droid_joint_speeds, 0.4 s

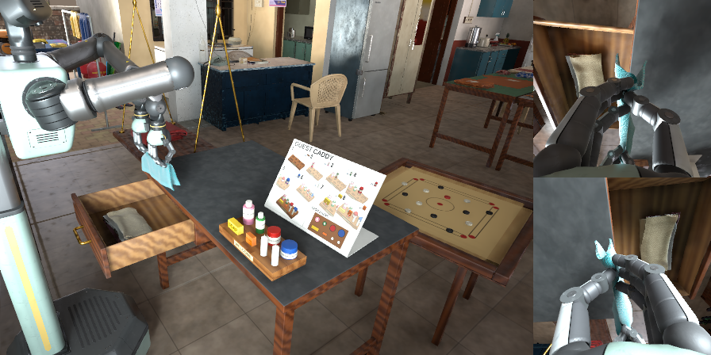R joints 105 18 -110 115 -71 7 6, 430 -50 952, 0 -1 -100, -100 1 0, 2, tips 0 -19 143, 23 -5 144, 0 1 147, -23 -4 143. L joints 107 30 -113 122 -70 5 0, 429 120 952, 1 0 -100, 100 -1 1, 1, tips 0 12 142, 23 6 143, 0 -7 147, -23 7 143. Torso joints 760. Base. Camera -61 -1347 1565, 56 70 -45, 79 -61 4

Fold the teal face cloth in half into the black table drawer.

[-0.05, 0.18, -0.06, 0.43, 0.03, -0.22, 0.22, 1.00, 0.000, 0.000, 0.000, 0.000, 0.000, 0.000, 0.000, 0.000, 0.000, 0.000, 0.000, 0.000, -0.13, -0.20, 0.06, 0.23, 0.01, -0.18, 0.43, 1.00, 0.000, 0.000, 0.000, 0.000, 0.000, 0.000, 0.000, 0.000, 0.000, 0.000, 0.000, 0.000, 0.000, 0.000, 0.000, 0.000]
